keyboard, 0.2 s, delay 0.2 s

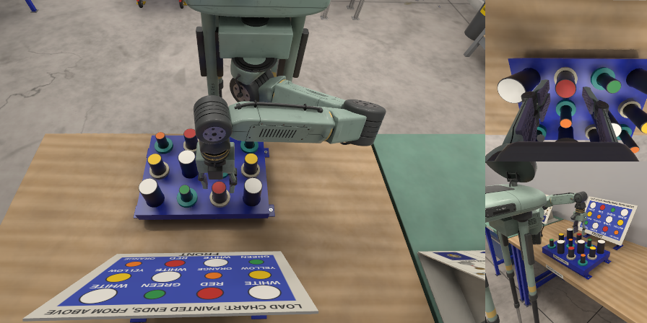R -46 619 331, 0 100 -1, -100 0 -2, 58. Base. Camera 770, 3 84 54, 100 -3 0

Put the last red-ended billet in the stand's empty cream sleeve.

> a1 r26 w37
